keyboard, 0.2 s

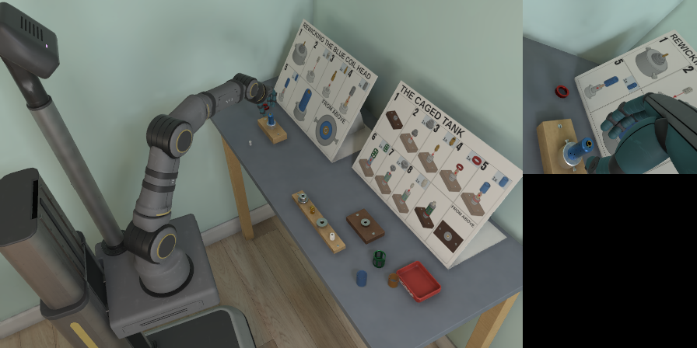R -77 920 1203, 5 99 11, 48 -12 87, 33, tips 13 18 104, 20 63 105, 5 63 105. Base. Camera 1852, -7 71 70, 99 10 0

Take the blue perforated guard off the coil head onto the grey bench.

> f1 x5 thumb 0 8 -1 index -1 -3 0 middle 0 -6 -1
